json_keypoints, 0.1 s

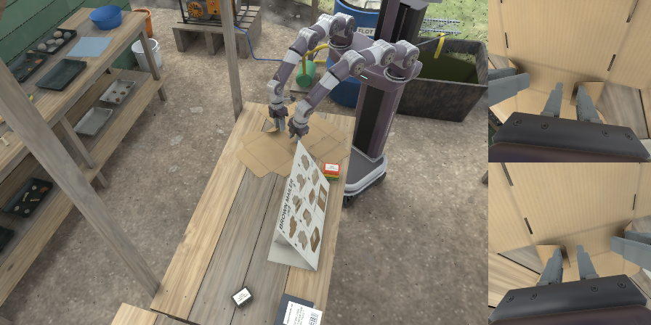R 607 -44 53, 3 20 -98, -2 98 20, 29. L 606 64 53, 3 -21 -98, -1 98 -21, 29. Base. Camera 1428 930 1288, -33 -56 -76, -80 59 -8
{"right": {"points": [603.3, -68.3, 170.2, 607.4, -68.4, 47.8, 606.6, -20.2, 57.6]}, "left": {"points": [602.9, 88.3, 170.7, 605.9, 87.5, 48.3, 606.5, 39.8, 58.3]}, "base": [0.0, 0.0, 0.000]}

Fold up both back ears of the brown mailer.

{"right": {"points": [603.5, -63.5, 143.6, 607.3, -56.2, 21.4, 606.5, -8.7, 34.1]}, "left": {"points": [603.2, 82.4, 143.6, 606.6, 74.4, 21.4, 607.2, 27.5, 34.2]}}
